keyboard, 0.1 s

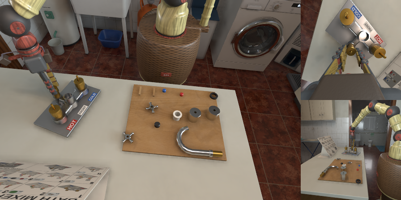R -360 571 478, 1 100 1, 44 0 -90, 30. Camera 686, 4 80 60, 100 -5 0

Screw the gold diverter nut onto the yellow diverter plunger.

> d1 f2 x11
